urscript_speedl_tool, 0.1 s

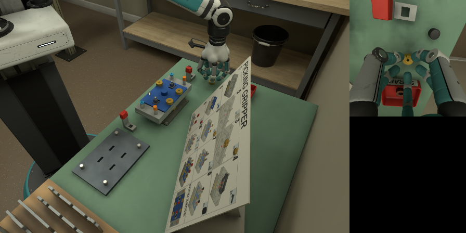R 141 595 775, 0 100 1, 99 0 17, 33, tips 0 -25 146, 23 -8 146, 15 19 147, -15 19 147, -24 -7 146. Base. Camera 636, -1 73 68, 100 2 0

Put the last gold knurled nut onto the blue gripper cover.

speedl(in_tool([0.003, -0.005, 0.073, 0.00, 0.00, 0.00]), a=5)
rq_move(202)
set_thumb([0.000, 0.000, 0.000])
set_index([0.000, 0.000, 0.000])
set_middle([0.000, 0.000, 0.000])
set_ring([0.000, 0.000, 0.000])
set_little([0.000, 0.000, 0.000])
set_base([0.000, 0.000, 0.00])
